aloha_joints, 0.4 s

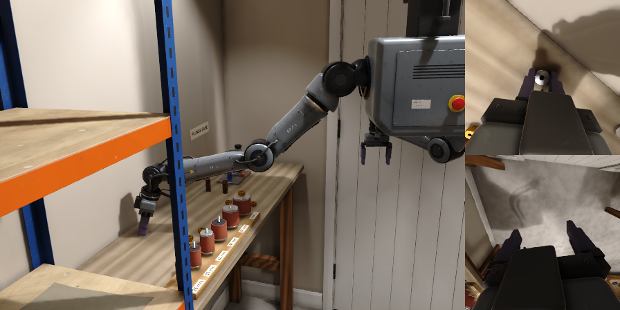R joints 30 -12 -31 74 22 -106 12, 535 8 105, 0 0 -100, 0 -100 0, 94. L joints -3 40 88 44 -3 -68 16, 29 905 17, -5 28 -96, 98 18 0, 31. Torso joints 539. Base. Camera -1302 432 668, 96 10 -27, 10 -99 -4
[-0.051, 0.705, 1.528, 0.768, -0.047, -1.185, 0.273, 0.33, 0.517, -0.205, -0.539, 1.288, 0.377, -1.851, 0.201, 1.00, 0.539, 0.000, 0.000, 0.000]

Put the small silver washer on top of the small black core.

[-0.060, 0.657, 1.532, 0.936, -0.008, -1.309, 0.307, 0.23, 0.516, -0.203, -0.540, 1.291, 0.377, -1.853, 0.201, 1.00, 0.539, 0.000, 0.000, 0.000]
